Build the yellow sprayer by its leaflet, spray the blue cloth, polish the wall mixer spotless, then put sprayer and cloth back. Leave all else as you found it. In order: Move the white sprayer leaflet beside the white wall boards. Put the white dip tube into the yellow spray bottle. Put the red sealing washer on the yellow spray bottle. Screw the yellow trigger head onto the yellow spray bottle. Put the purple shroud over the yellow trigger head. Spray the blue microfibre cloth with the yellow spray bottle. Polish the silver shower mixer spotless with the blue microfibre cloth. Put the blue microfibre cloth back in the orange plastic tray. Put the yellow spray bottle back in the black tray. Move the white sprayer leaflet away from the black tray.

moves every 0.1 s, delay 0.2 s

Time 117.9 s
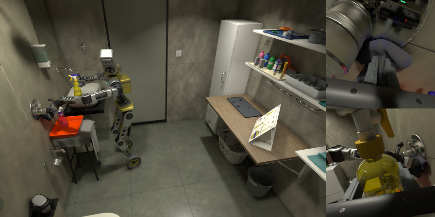C533 R277708674493491401400500507060e301733795 L224742604416547472468500595013e336701597

L516486503500502500500
L529481504500505500500
L539480504500508500500e533482470
L542484501501510500500e539483469
L538489497501511499500
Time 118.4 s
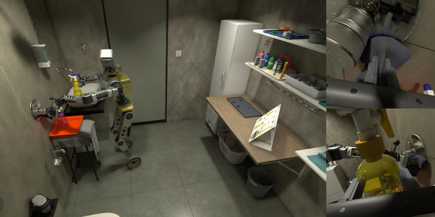C533 R277708674494491401400500506060e301733795 L233737606415547476473500596013e346696587

L523493488500509499500
L507495478500506500500
L501497471500504502500
L503498468499502503500
L504498469
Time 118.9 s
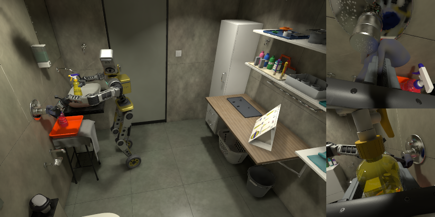C533 R277708674493491401400500507060e301733795 L245732600412547489487499599013e359693578

L500498477
L495498500e495495503
L493497515500499499500e489495506
L493497511e491496505
L496497497500500501500e498499501
